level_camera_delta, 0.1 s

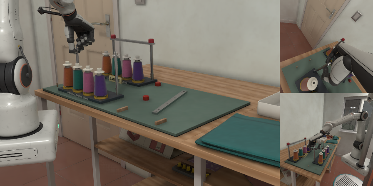R -294 298 1699, 1 100 -1, 33 1 94, 4, tips 24 48 155, 26 85 157, 9 62 105, -14 57 94, -30 56 84. Base. Camera 466, -1 28 96, 100 3 0

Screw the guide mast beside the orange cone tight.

R501500501501480501499t500500500i500499500m500500500r500500500l500500500 B500500500
